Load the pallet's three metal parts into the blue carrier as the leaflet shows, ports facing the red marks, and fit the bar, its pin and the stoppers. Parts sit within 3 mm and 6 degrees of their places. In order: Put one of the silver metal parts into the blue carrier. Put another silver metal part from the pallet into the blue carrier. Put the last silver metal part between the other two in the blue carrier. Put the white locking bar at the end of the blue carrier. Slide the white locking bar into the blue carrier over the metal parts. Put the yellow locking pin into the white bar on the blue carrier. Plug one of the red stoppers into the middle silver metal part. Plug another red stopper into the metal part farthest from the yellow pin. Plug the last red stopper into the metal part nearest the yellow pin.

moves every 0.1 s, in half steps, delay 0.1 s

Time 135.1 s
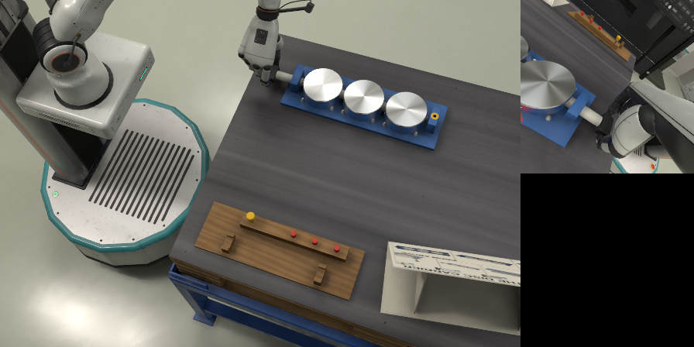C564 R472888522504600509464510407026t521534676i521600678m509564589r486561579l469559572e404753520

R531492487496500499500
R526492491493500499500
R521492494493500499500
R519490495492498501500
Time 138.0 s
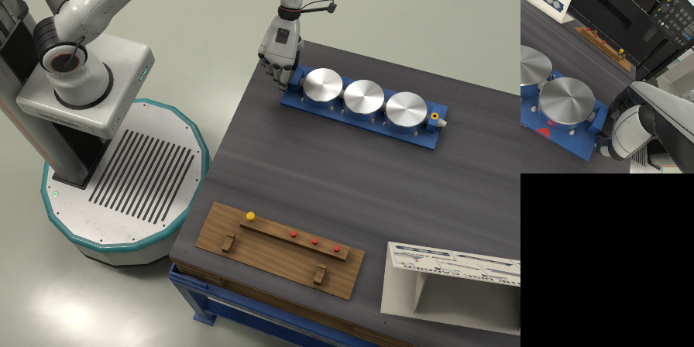C564 R484886518501600500464500407037t521526676i521607678m509562603r486558590l469556581e410762521

R497450495m500500502l501500502
R494442482r500499502l501500502
R491444467500500503500
R488454449502500504500r500500501
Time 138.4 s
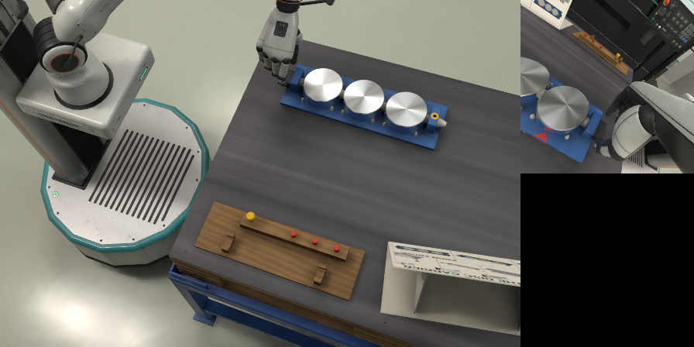C564 R484877516502600500464500407037t521526676i521607678m509562605r486557593l470556583e407757519

R485466430502500507500
R481480414502500510500
R477490400502500510500
R476496394504500508500
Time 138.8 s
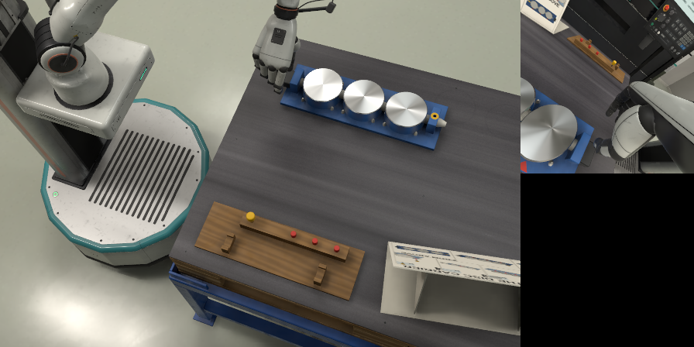C564 R481870502497600502465500406037t521526676i521607678m509562605r486557594l470556584e404751512

R475498396504500508500
R475498393501500508500
R475498396501500508500
R476498397501498508500
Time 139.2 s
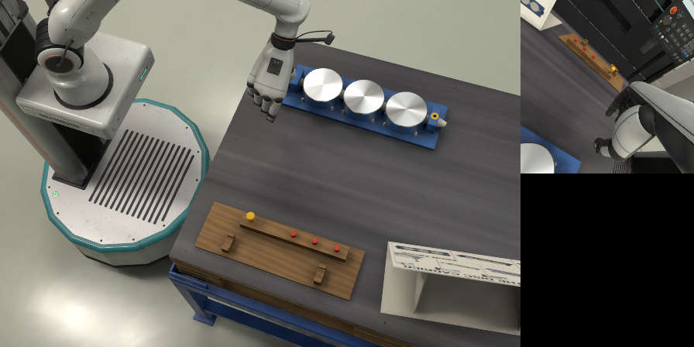C564 R476869479490599505465501406037t521526676i521607678m509562605r486557594l470556584e403747501

R475500393501500508500
R476498394501500508500
R475498393501498508500
R476498394501498508500
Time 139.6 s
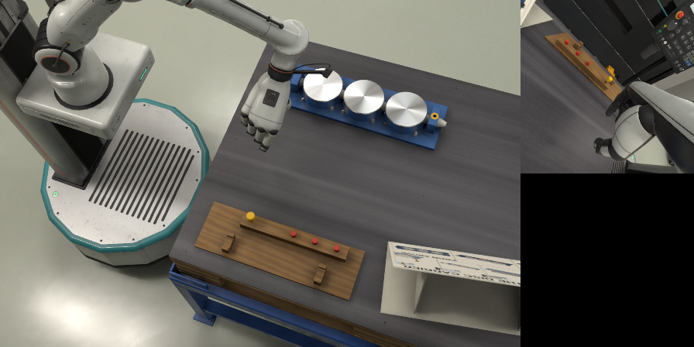C564 R471869456484598507465501406037t521526676i521607678m509562605r486557594l470556584e402746490

R475500393502500510500
R476500394501500508500
R475500393501500508500
R475498399501500508500
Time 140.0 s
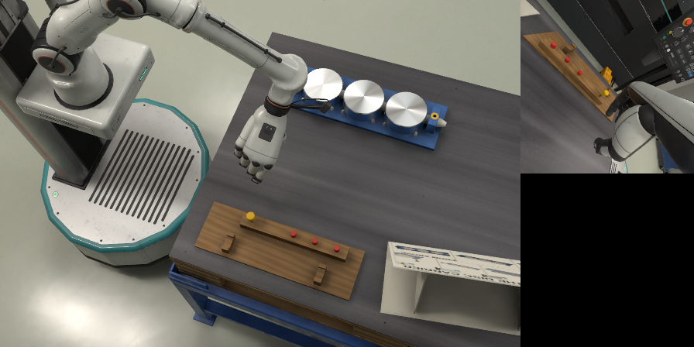C564 R465869432476597510466501406037t521526676i521607678m509562605r486557594l470556584e403748480

R477500400501500508500
R479502410501498506500
R482502422501498506500
R488502443
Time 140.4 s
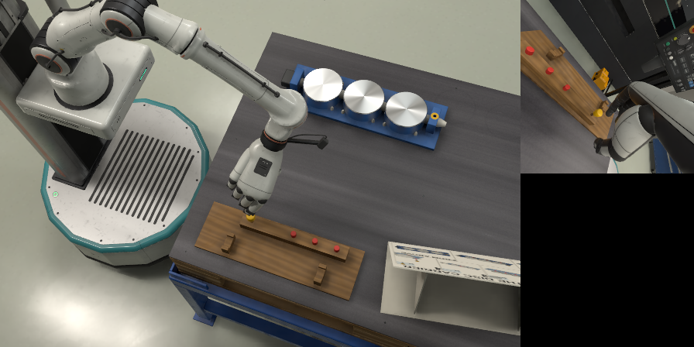C564 R460870411470595512466501406037t521526676i521607678m509562605r486557594l470556584e403753469

R491504458499500502500
R495502478499500502500
hold
hold
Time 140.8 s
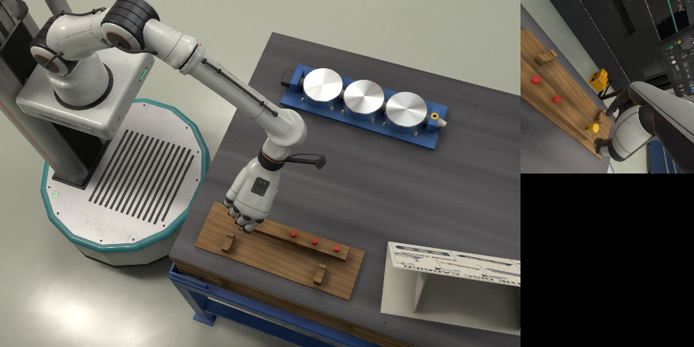C564 R458871401468594513466501406037t521526676i521607678m509562605r486557594l470556584e404756464

hold
hold
hold
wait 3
R497498503
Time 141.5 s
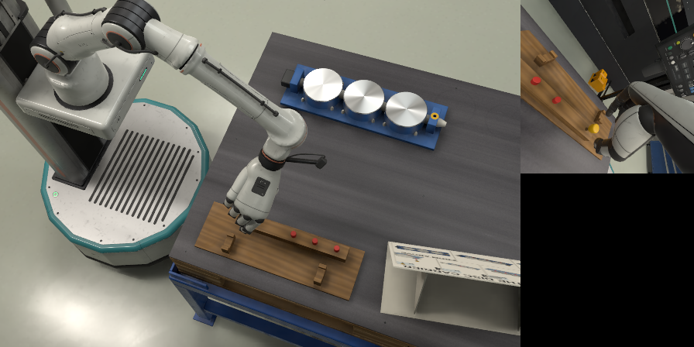C564 R458870401468594512466501406037t521526676i521607678m509562605r486557594l470556584e404756464

hold
hold
hold
R499506502t500505500i500495500
R499514502i500490500
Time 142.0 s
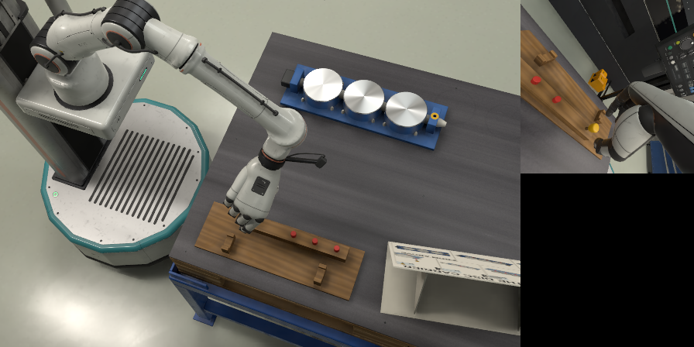C564 R458870402468594512466501406037t521526676i521607678m509562605r486557594l470556584e404756465

R499522504499500502500
R499524504t500504500i500496500
R499526504i500498500
R499524502t500503500i500498500
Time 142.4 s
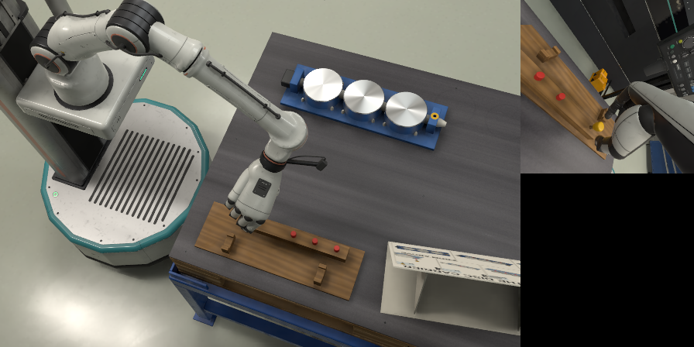C564 R458876402467594512466500406027t521532676i521599678m509562605r486557594l470556584e406758464

R499518502t500499500i500499500
R499512502t501505499i501494499m500500499r500500498l500500499
R500506500t500501500i500499500m499500500r500500499l500500501
Rt500503500i500497500l500499500
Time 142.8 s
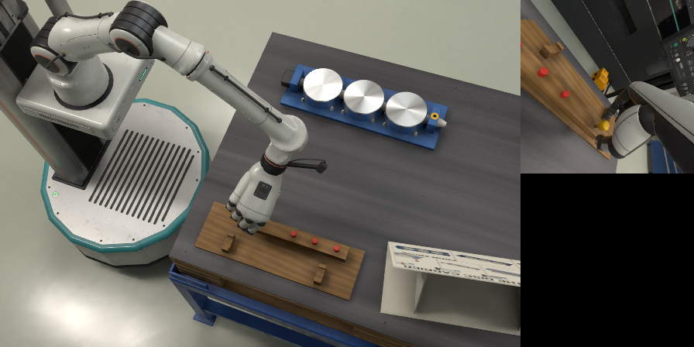C564 R458880403467594512466500406022t521535676i522596677m509562605r486557593l470556584e407760464

Rt501509499i501492499m500500496r500500497l501500497
R497496500t500500501i499500500m500500501r500500501l501500500
Rt500499501i499500501
Rt499501501i499499501l500500502
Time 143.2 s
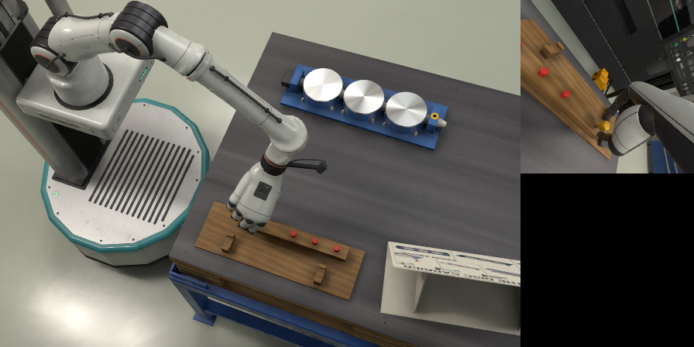C564 R458880402467594512466500406017t522539676i522593677m509561604r486557592l470556583e407760464

Rt500505500
Rt500506500i500493500
Rt500505500i500494500
Rt500505500i501494500
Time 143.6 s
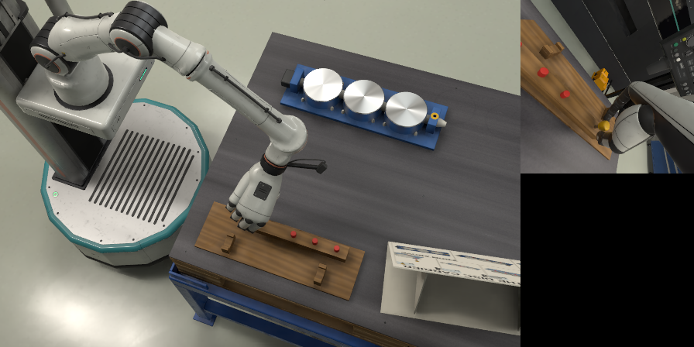C564 R458880402467594512466500406011t522543677i522589679m509562606r486557594l470556584e407760464

Rt500505500i501493500
Rt500503499i501495499
Rt500509497i501489496m500500496r500500497l500500497
Rt501516495i502484494m500499495r500500496l501500496
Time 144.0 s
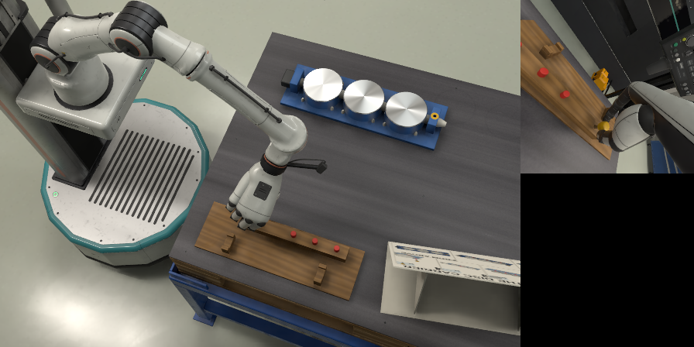C564 R458880402467594512466500406008t522545677i522586679m509562606r486557594l470556584e407760464

Rt501518494i502483494m500500495r500500496l501501496
Rt502519494m500500495r500500496l501501496
Rm500500495r500500496
Rt502518495i503483494m500500496r500500496l501501497
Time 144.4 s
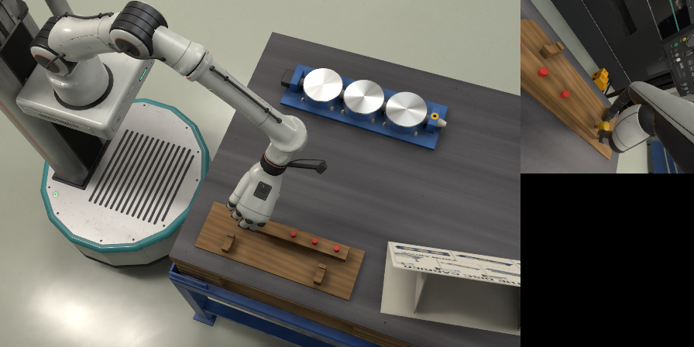C564 R458880402467594512466500406006t521546676i522585678m509562599r486557588l470557579e407760464

Rm500500496r500501496l500501497
Rm500500496r500501496l500501497
R499492502
R499484502m500500496r499501497l500501497
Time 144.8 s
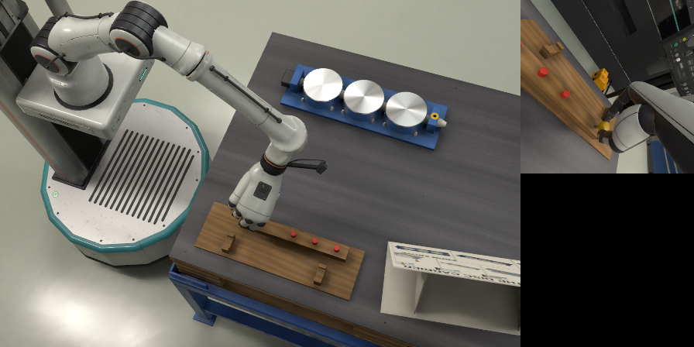C564 R458879402467594512466500406006t522546676i522585678m509562594r486558583l470558575e407760464

R500474500
R500470500m500501497r499502498l500501498
R496460502
R492452504m500501498r500502498
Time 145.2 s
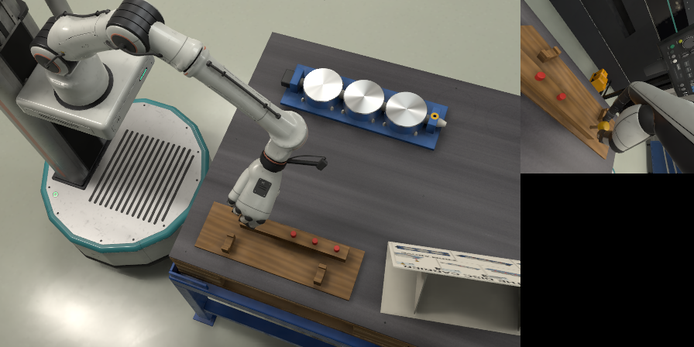C564 R458874402467594511466500406007t521546676i522585678m509563590r486559581l469559573e406758465

R484452510
R475456518
R465462526
R463468529
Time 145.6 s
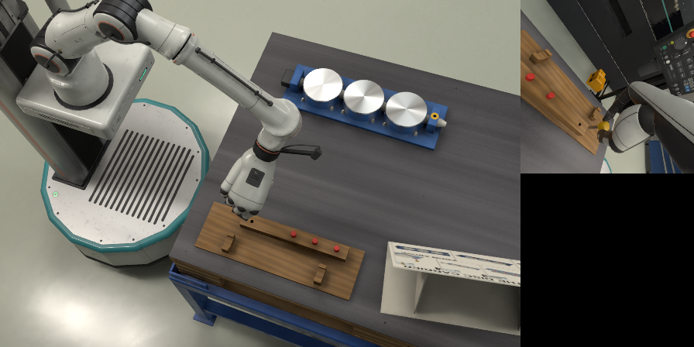C564 R454864405468594511466500406007t521546676i522585678m509564589r486560579l469559572e401751467

R460482529
R463492526
R476498516
hold
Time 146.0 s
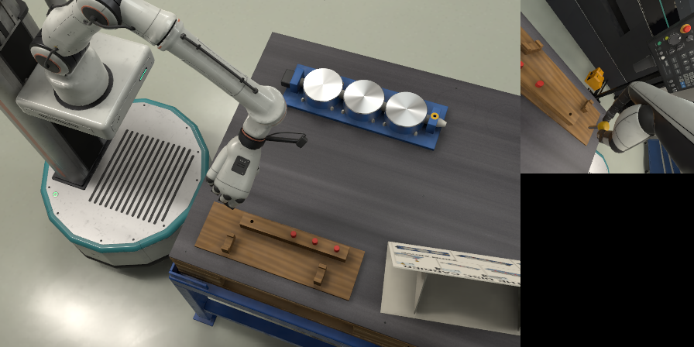C564 R446861411468594511466500406007t521546676i522585678m509564589r486560579l469559572e394743471

hold
hold
hold
B504500500
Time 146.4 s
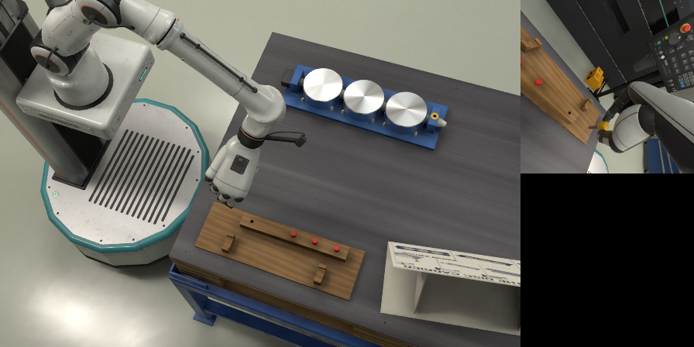C564 R446861411467594512466500406007t521546676i522585678m509564589r486560579l469559572e394743471

B512501500
B521502500
B529504500
B537505500
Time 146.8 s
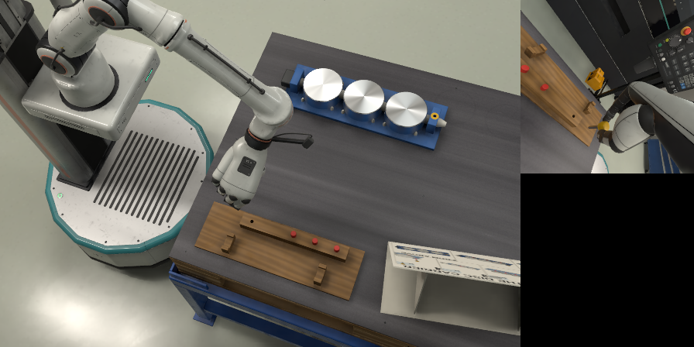C564 R452861410468594512466500406007t521546676i522585678m509564589r486560579l469559572e398743470

B544505500
B550506501
B555507501
B561507500
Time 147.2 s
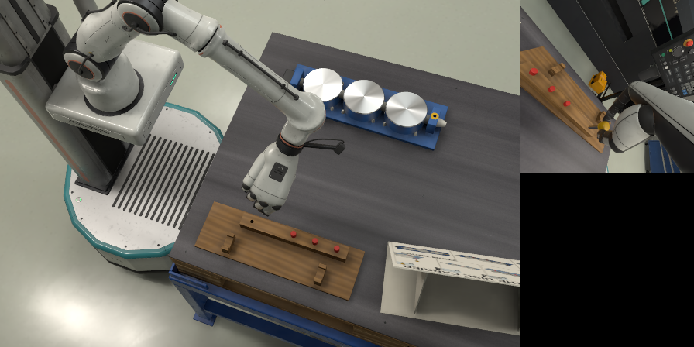C564 R472861405468594512466500406007t521546676i522585678m509564589r486560579l469559572e417743466

Rt503518495r499501500 B566508500
B567508500
B569509501
B570509501
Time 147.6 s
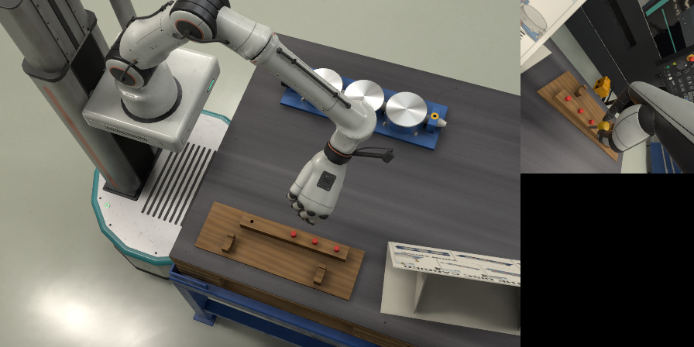C564 R504861397468594512466500406007t522546676i522584678m509564589r485561580l469559572e452743457

B568508500
B569508500
B565508501
B561508501
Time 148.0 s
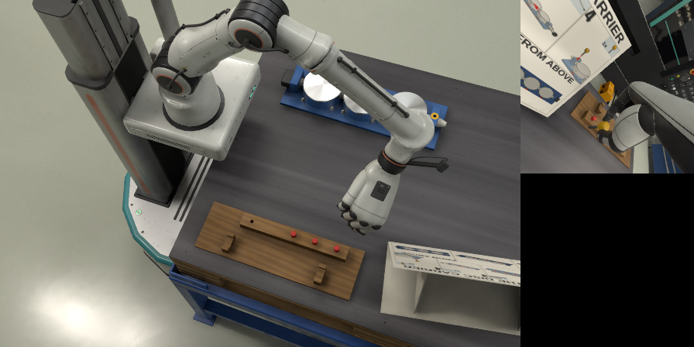C564 R530861391467594512467500406007t522546676i522584678m509564589r485561580l469559572e474743452

B557507500
B552506500
B545505500
B538505500
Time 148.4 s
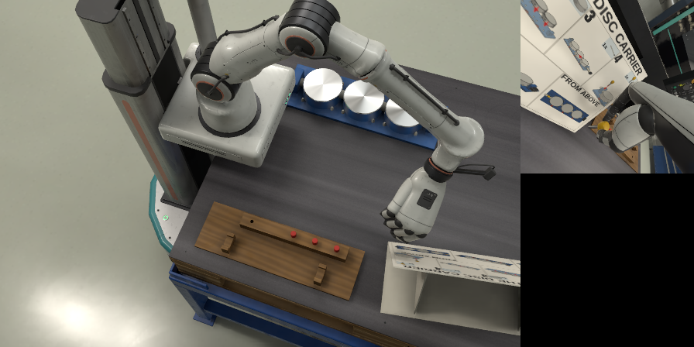C564 R553861386467594512467500406007t522546676i522584678m509564589r485561580l469559572e498743446

B530504500
B523503500
B514501500
hold
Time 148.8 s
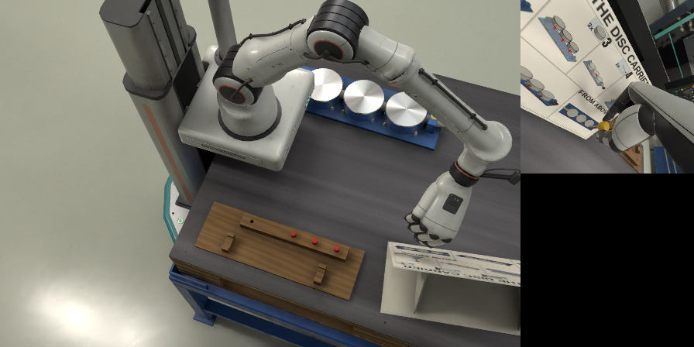C564 R565861383467594511467500406007t522546676i522584678m509564589r485561580l469559572e512743443

hold
hold
hold
hold
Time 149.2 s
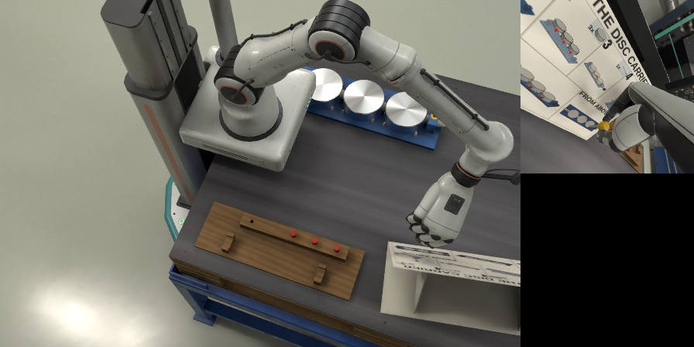C564 R565861383467594511467500406007t522546676i522584678m509564589r485561580l469559572e513743443

R501498514
R501498530
R506498546
R510498557
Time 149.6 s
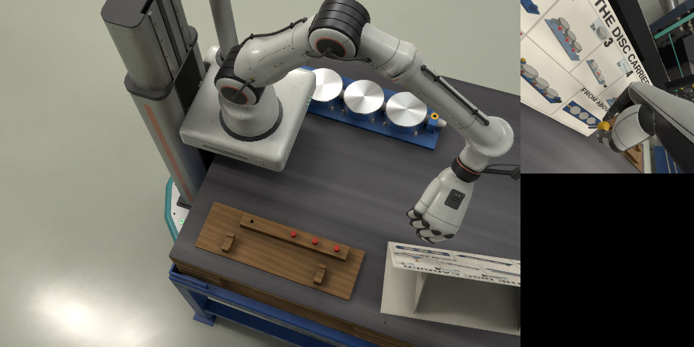C564 R566861387467594511467500406007t522546676i522584678m509564589r485561580l469559572e513742444

R515496572
R515496585
R517496598
R521496600502502501500
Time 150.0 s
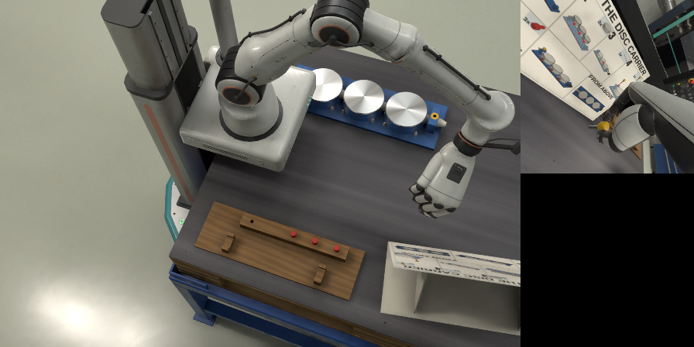C564 R569861404468594511467499406007t522546676i522584678m509564589r485561580l469559572e514741451

R524496603
R522496604503502500500
R523496607
R524496606
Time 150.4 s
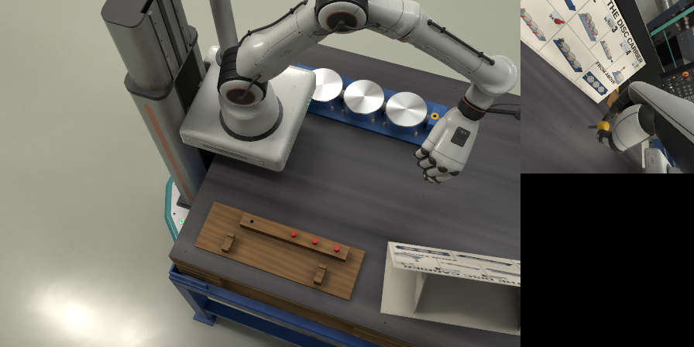C564 R574860427468594511466499406007t522546676i522584678m509564589r485561580l469559572e516741460

R524496606503502500500
R523494607
R523496607503502500500
R522496602
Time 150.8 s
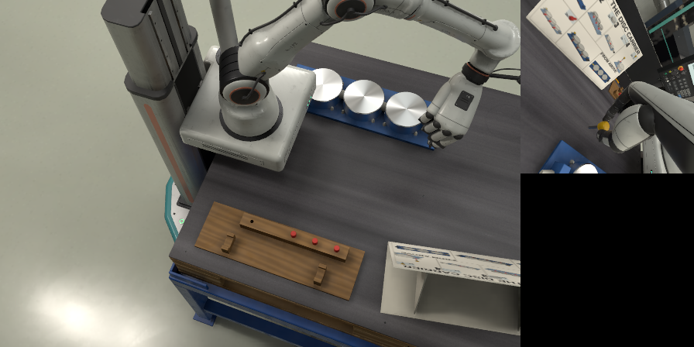C564 R580859451468594511465499406007t522546676i522584678m509564589r485561580l469559572e518743469

R522498596503502500500
R517502582
R513506566
R510506547
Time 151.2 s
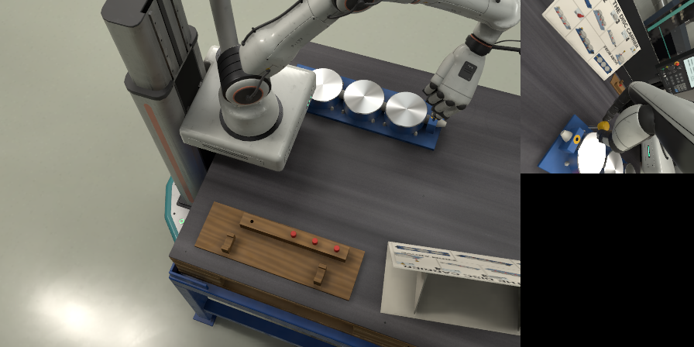C564 R584860471468594511464499407007t522546676i522584678m509564589r485561580l469559572e522748478

R505508528
R501508511
hold
R498500499
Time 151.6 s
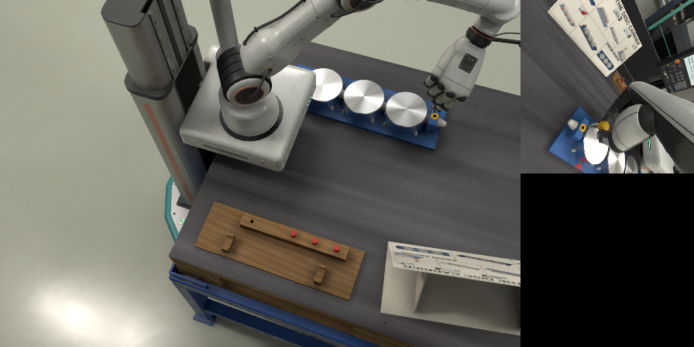C564 R585862476468594512464499407007t522546676i522584678m509564589r485561580l469559572e524751481

hold
hold
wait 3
R500504497503500500500
R501510496504500498500
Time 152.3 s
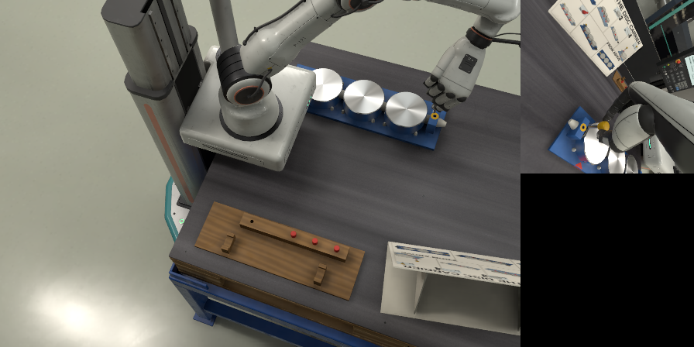C564 R585862476468594513464500407007t522546676i522584678m509564589r485561580l469559572e524751481

R502514494505500497500
R502514494504500498500
R501512496503502500500
R498510499
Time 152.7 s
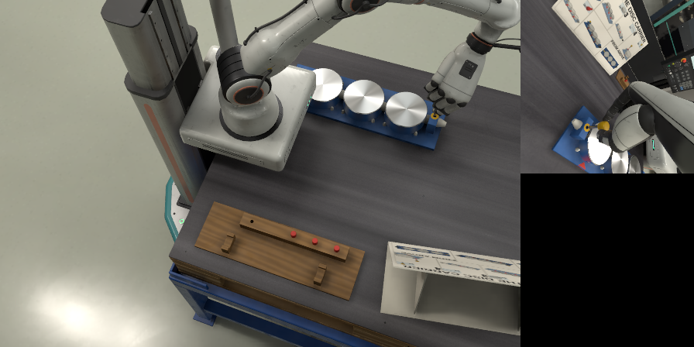C564 R586865476469594516464504407007t522546676i522584678m509564589r485561580l469559572e525752480

R497506500501500498500
R497504500
R498502499
hold
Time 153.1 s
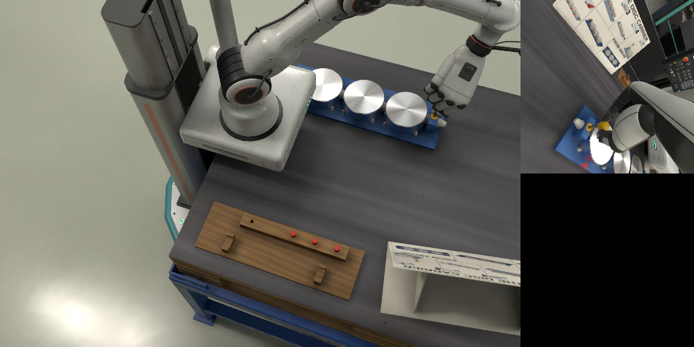C564 R586867476469594516464504407007t522546676i522584678m509564589r485561580l469559572e526752480

hold
Rt503519495i502484495
hold
hold
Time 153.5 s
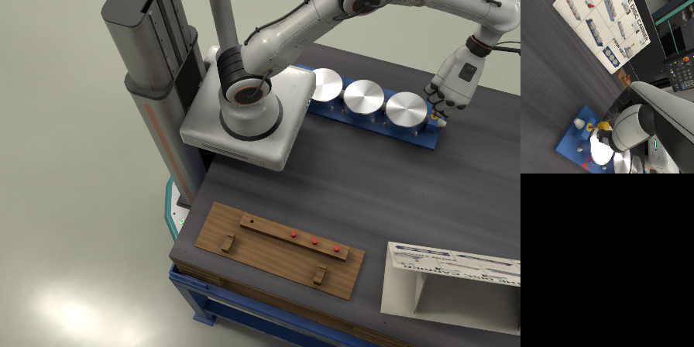C564 R586867476469594517464504407007t522546677i522585678m509564589r485561580l469559572e526752480

hold
hold
R498502499
R498508499
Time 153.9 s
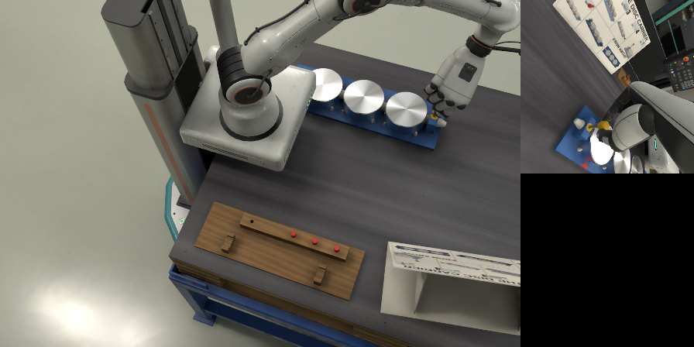C564 R586867476469594517464504407007t523547677i522585678m509564589r485561580l469559572e526752480

R498510499
R497510500
R497508500
R498508499
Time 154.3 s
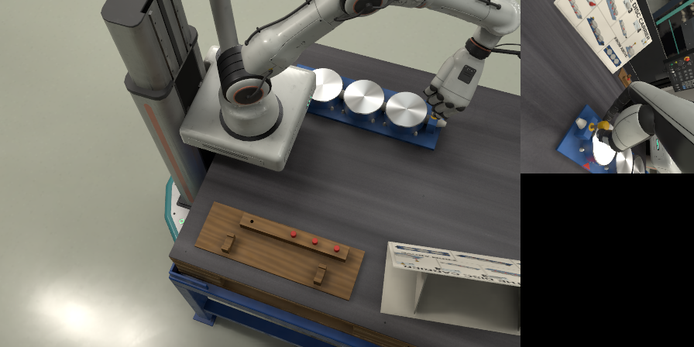C564 R586870476469594517464504407007t523547677i522586678m509564589r485561580l469559572e526753480

R498508499
R497510497
R497510497
R498508499
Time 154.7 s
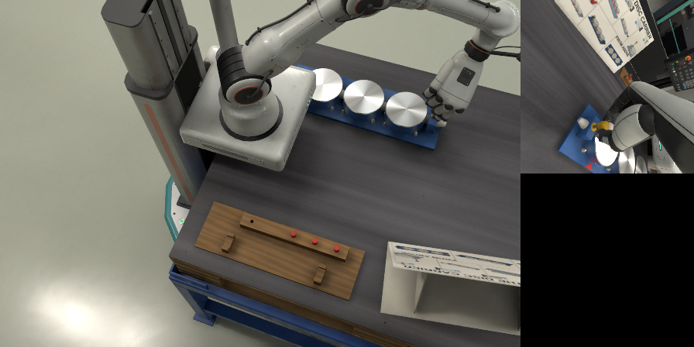C564 R586872476469594517463504407007t523547677i522585678m509564589r485561580l469559572e527754480

R498508499t501517495i503482494
R498510499
R498510499
R498510499
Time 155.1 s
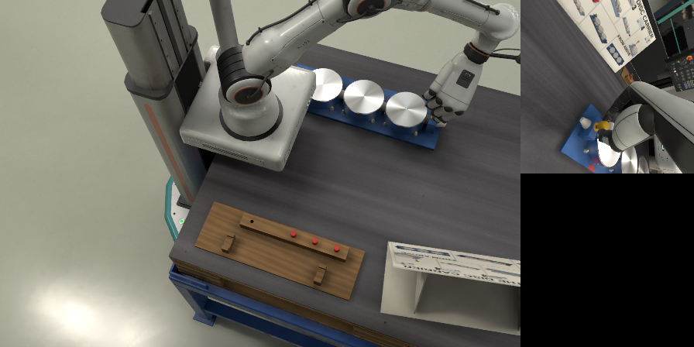C564 R586875476469594517464504407007t523547677i522585678m509564589r485561580l469559572e528756480

R496508499
R496508499
R498510499
R498508499
